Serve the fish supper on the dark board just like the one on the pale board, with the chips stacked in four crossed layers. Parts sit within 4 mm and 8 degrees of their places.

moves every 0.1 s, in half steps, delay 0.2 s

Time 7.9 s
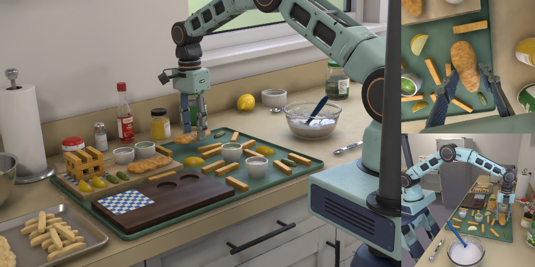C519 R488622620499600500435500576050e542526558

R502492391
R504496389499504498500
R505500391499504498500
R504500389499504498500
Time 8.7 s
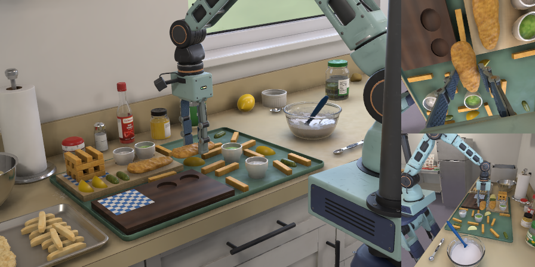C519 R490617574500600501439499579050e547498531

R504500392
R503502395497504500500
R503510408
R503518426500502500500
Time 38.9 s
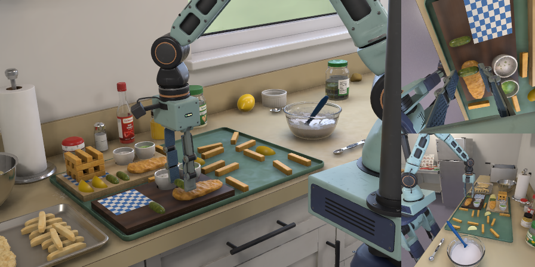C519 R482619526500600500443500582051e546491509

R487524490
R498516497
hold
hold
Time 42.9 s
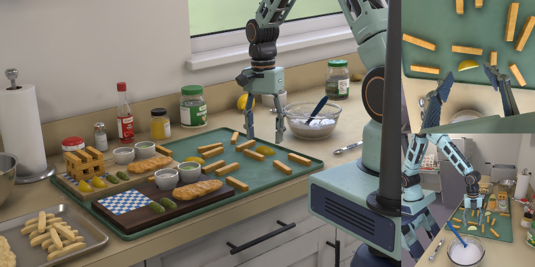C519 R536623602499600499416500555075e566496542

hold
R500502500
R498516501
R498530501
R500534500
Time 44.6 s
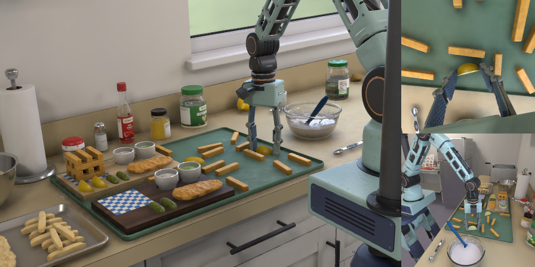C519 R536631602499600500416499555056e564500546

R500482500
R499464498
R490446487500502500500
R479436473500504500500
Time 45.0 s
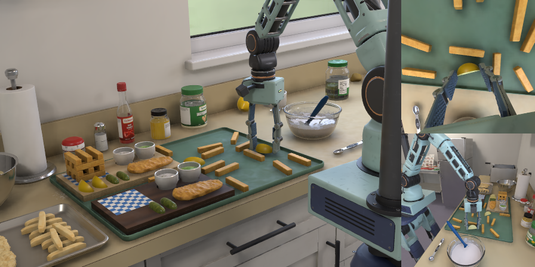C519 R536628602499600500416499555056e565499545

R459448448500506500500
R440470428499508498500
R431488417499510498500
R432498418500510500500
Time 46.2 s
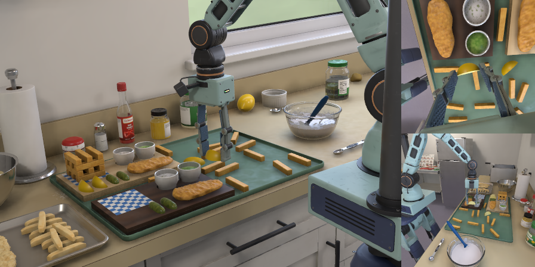C519 R500616557500600501428499569056e555489520

R432500418500510500500
R431500417500510500500
R431500417498510501500
R432500418498510501500
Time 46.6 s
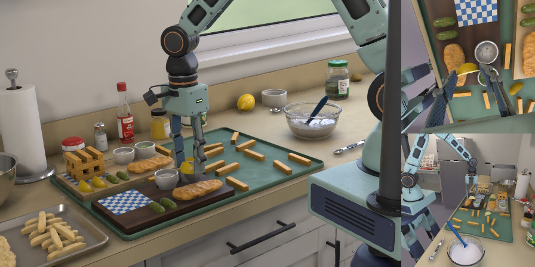C519 R485616539500600501434500575056e549490514

R434506420498508501500
R435512421500508500500
R446524436500508500500
R459532451500506503500
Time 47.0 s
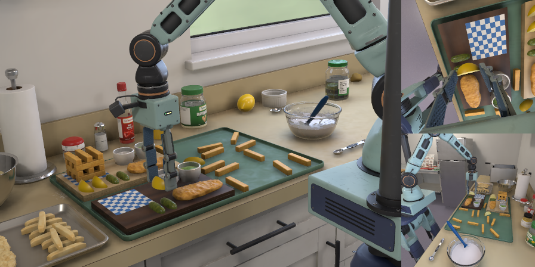C519 R470617521500600500439500579056e540494508

R475534472
R490528487
R498516497
hold
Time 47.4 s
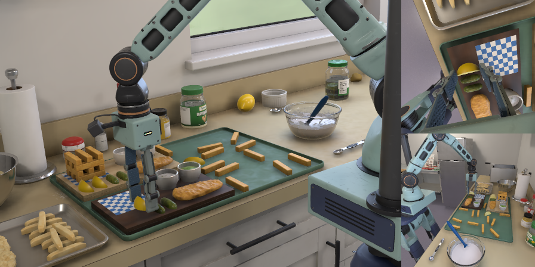C519 R462624511500600500442500582056e532500505

hold
R500506500
R500514500500502500500
R501512502
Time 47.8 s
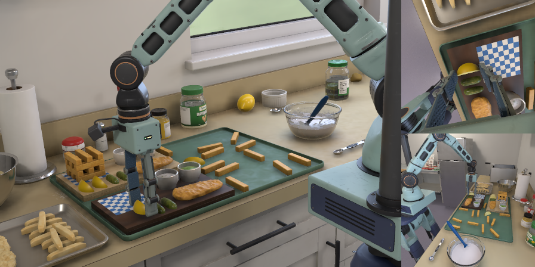C519 R462625511499600500442499582056e531500505

R501506502500500500512
hold
hold
hold
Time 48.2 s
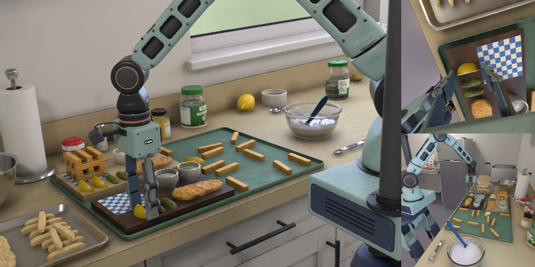C519 R462627511499600500443499582063e530501505

R500496500
R500484500e505494491
R501468502
R508456519500494500503
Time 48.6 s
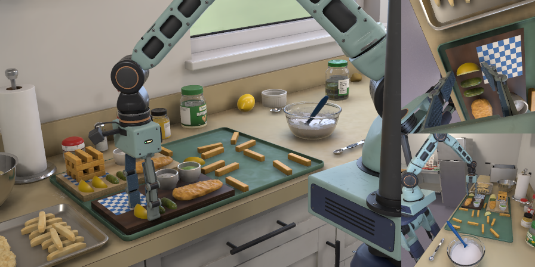C519 R462626511499600500443500582068e530501505

R515454547500486500500
R526468574499478498500
R531484590499474498500
R532496598500472500500
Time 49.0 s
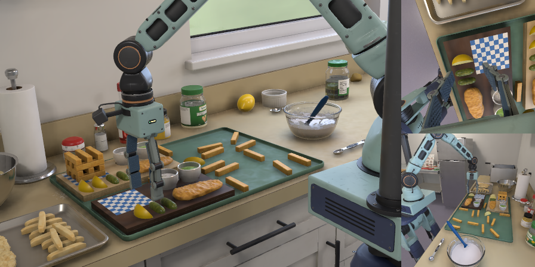C519 R464617518499600500437499577071e535497506

R532500598500470500500
R533500596500470500500
R533500599502472499500
R534500601502472499500
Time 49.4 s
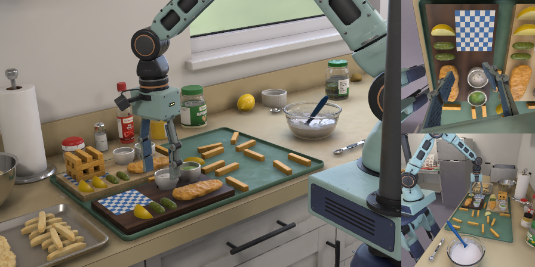C519 R471616539499600500421500562071e540496516

R533500599500470500500
R533500599500470500500
R534502598500470500500
R533504596500472500500
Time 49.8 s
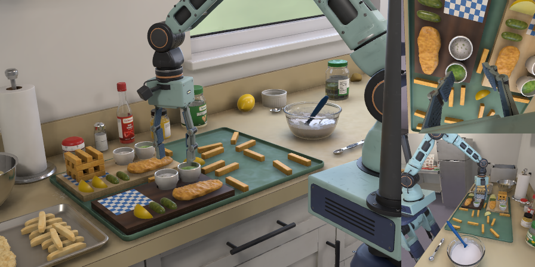C519 R479616561499600499410500543071e544498526

R531508593502474499500
R524516578503476500500
R518524558501482502500
R513528536500490500500e495518519
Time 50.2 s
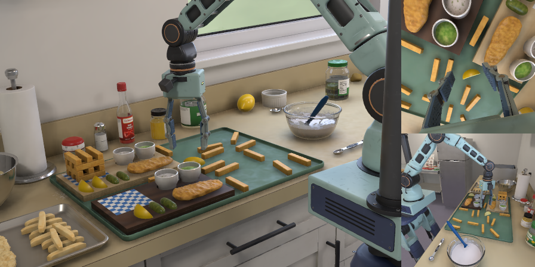C519 R486618582500600500403500523071e547502537

R507526518502496499500
R500514503
R500504500
hold
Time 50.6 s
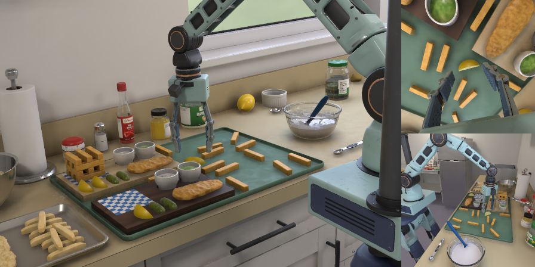C519 R488623589500600499401500516071e546506543

hold
R500516500
R500532500498498501500
R500538500
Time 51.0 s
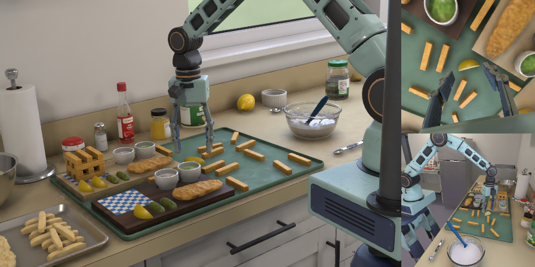C519 R488623589500600500401500516071e546506543

R500530500
R500518500
hold
R500502500
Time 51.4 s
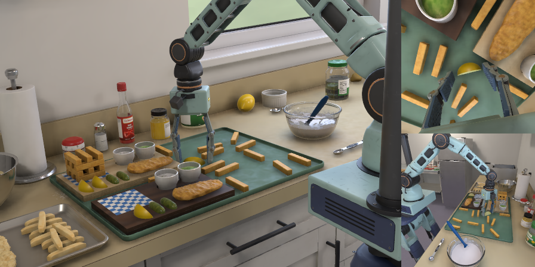C519 R488631589500600499401500515071e544509545

R500500500500500500483
hold
hold
hold
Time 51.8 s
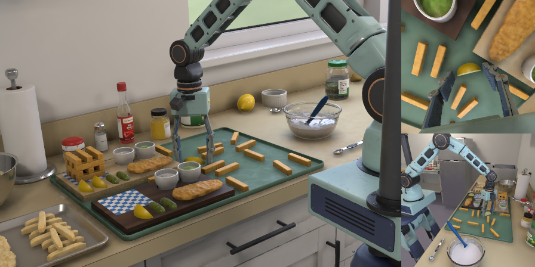C519 R488631589499600499401500515066e544510546

hold
hold
R500498500
R500484500
R499466498
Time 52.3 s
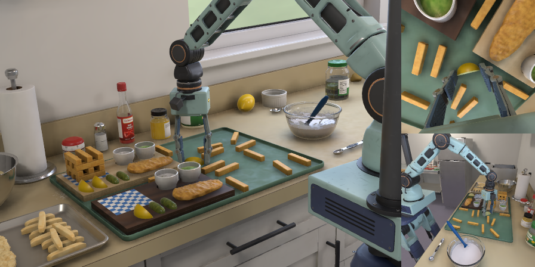C519 R488631589500600499401500515056e544510546

R496444488500504500500
R490434472500508500500
R478444443502516499500
R466464419502522499500
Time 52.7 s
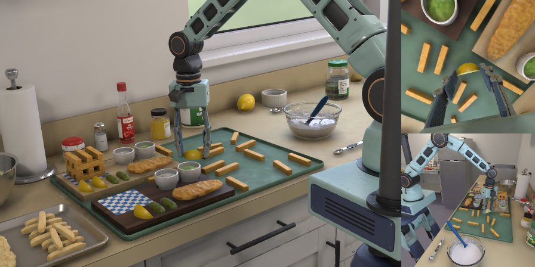C519 R487624588499600499401500516056e546506543

R461482406500526500500
R461492403500528500500
R461498403500528500500
R460500402497526500500
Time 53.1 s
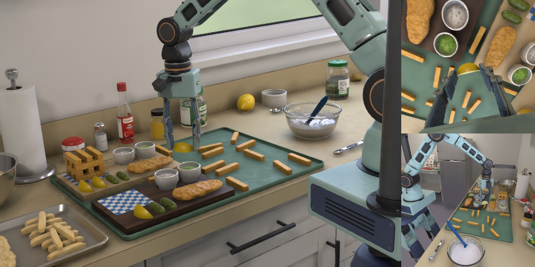C519 R481615572499600500405499531056e545500532

R462500405497526500500
R461500403500528500500
R460500402500528500500
R460500402498526501500
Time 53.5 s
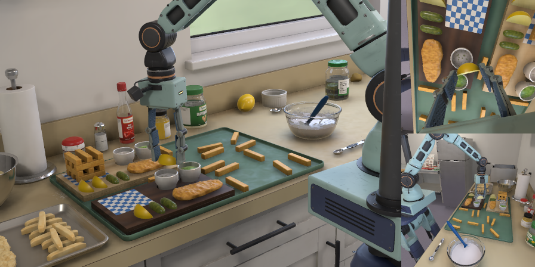C519 R473615551500600500414500550056e541498523

R461500403498526501500
R461502403500526500500e475506449
R461508406500526500500
R463516412498526501500
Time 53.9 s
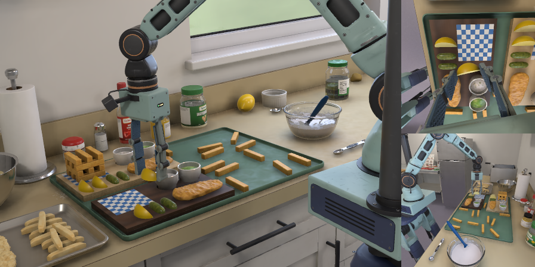C519 R464615529500600500426500567056e537498513

R471528428498520501500
R479538445498514501500
R488536472500508500500
R494528489
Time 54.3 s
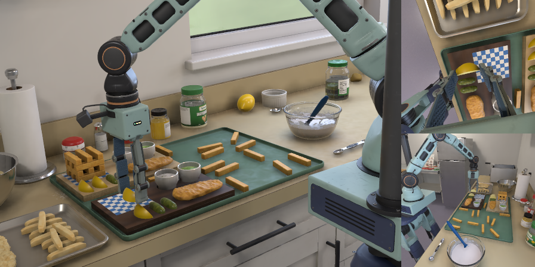C519 R456618510500600500439500579056e530501504

R499516498
R502506499498500501500
R500500500
hold
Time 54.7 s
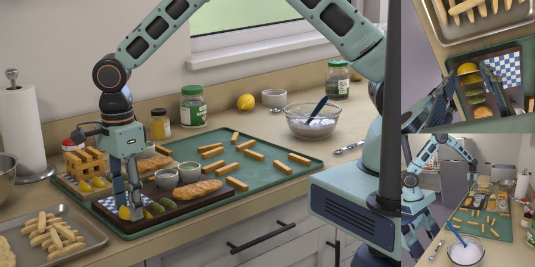C519 R455625506500600500442500582056e526504502

hold
hold
R500508500
R500514500
R503512500
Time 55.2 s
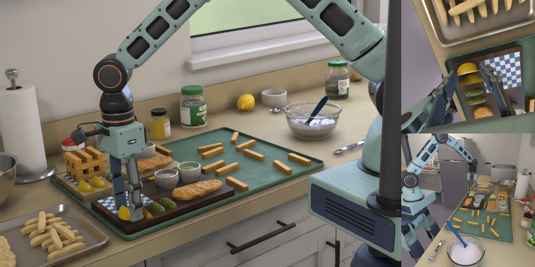C519 R455625506499600500442500582056e527504502

R503506500500498500512
R500502500
hold
hold
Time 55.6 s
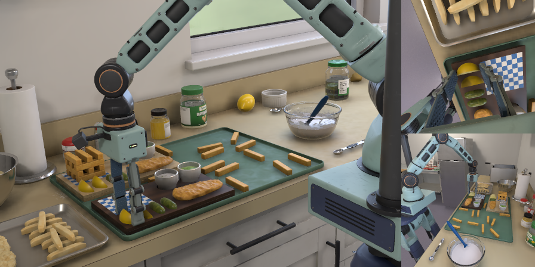C519 R455627506500600500442500581060e526505502

R500496500
R500482500
R502466503
R519454521
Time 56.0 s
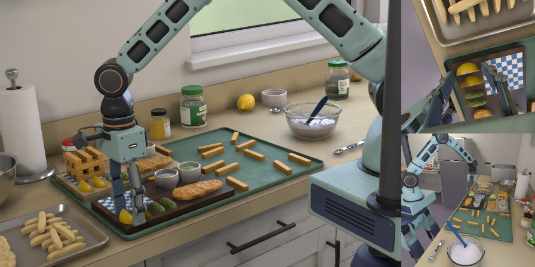C519 R455627506500600500442500581068e526505502

R535452541500498500460
R553466563
R563484575500496500500
R569496583
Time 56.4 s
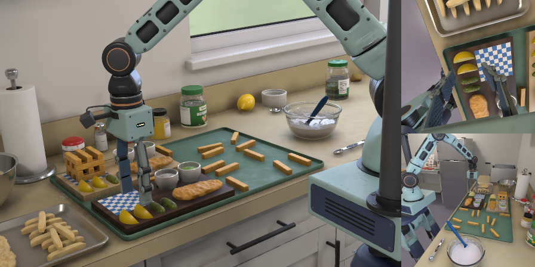C519 R460617512499600500441500581062e532499504

R569498583500496497500
R570500582500496497500
R568500582502496499500
R568500582500496500500
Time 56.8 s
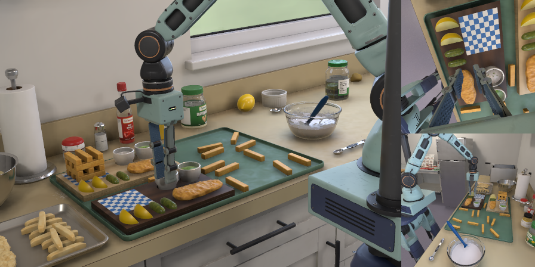C519 R475616530499600500438500579028e542494510

R569500583500496500500e529490520
R569500583502496499500
R569502580502496499500
R566508580502496499500
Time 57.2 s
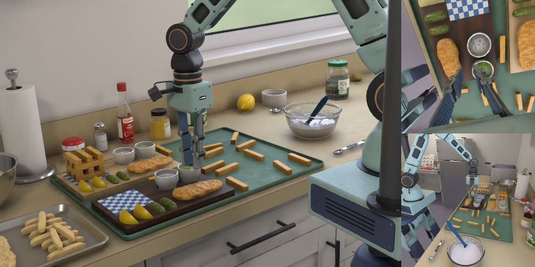C519 R490616549499600500436499577028e550491516

R564514577499496498500
R554524564
R539534549502498499500
R522536528
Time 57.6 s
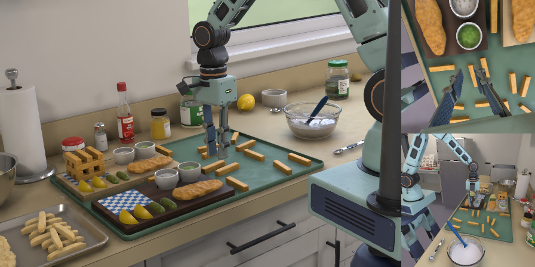C519 R503618564499600499434500575028e555490522

R510528513
R504516502
R500506500
hold
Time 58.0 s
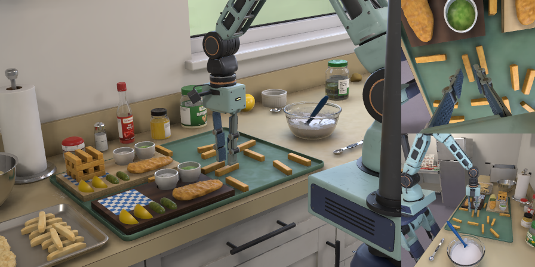C519 R509625571500600500433500575028e554493528

hold
R500510500
R500522500
R500526500
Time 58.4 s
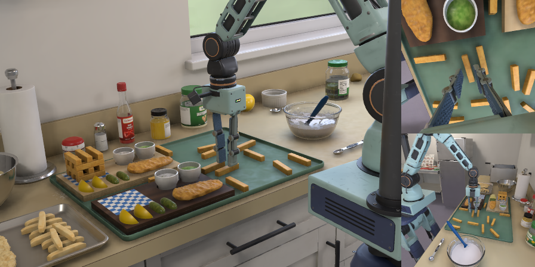C519 R509626571500600500433500575028e554493528

R500520500
R500512500
R500506500
hold
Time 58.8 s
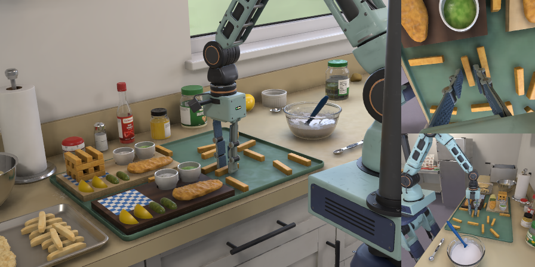C519 R509630571500600500433500575028e552495530

hold
R500500500500500500486
hold
hold
hold
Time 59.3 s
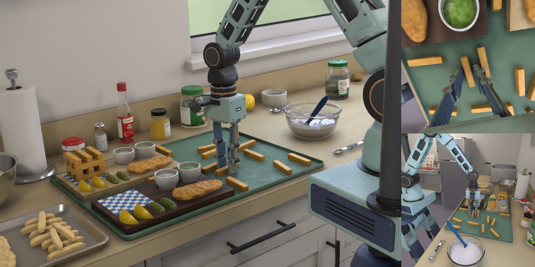C519 R509631571500600500433500575027e551495531

hold
hold
R500492500
R500478500
R493458495
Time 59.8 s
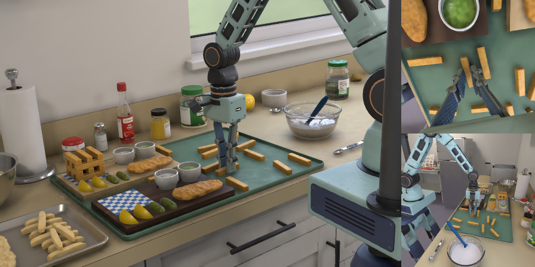C519 R509631571500600500433500575015e551496531

R483440488
R464436475500502500500
R445446460500504500500
R429462446500504500500
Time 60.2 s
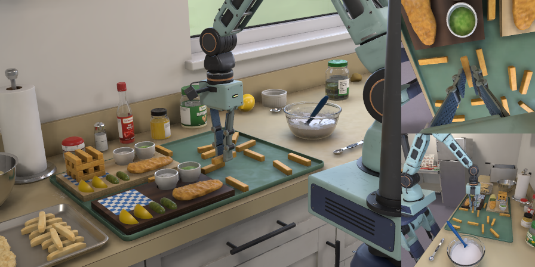C519 R506620569500600500433500575015e555492527

R423478441500504500500
R420488441500504500500
R419496440498504501500
R419500440498504501500e457518481
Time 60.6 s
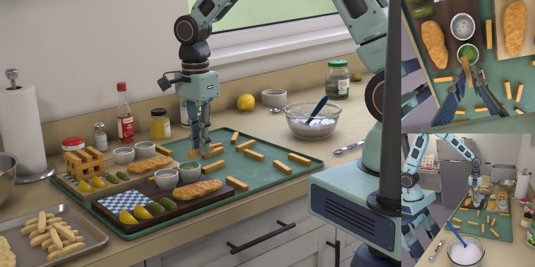C519 R491613558500600501436499577015e552491520

R420500441500506500500
R419500440500506500500
R417504438
R420512441500504503500
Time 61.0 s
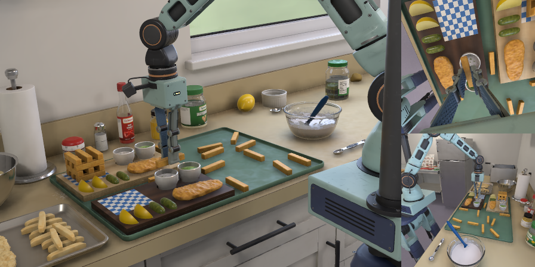C519 R475612546500600500438500579015e543495516

R425520445500506503500
R437530453
R451540465500502500500
R470542478
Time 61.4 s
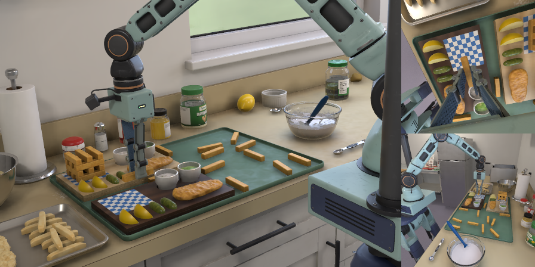C519 R456616531500600500442500581015e532502513

R485534491
R496522498
hold
hold
